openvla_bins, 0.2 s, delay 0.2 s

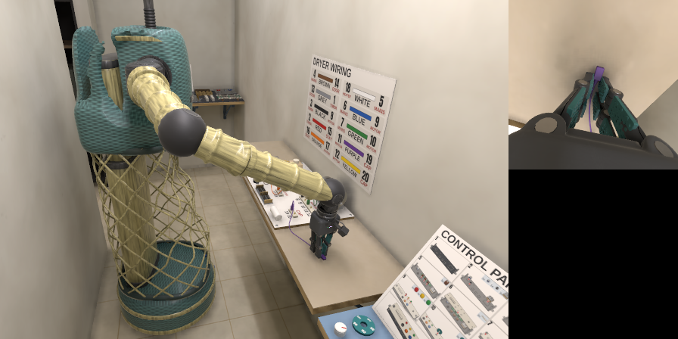R 220 271 1089, -6 87 49, -90 17 -41, 11. Base. Camera 1589, 3 -89 -45

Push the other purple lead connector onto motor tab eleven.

124 95 128 137 135 136 21 128 128 128
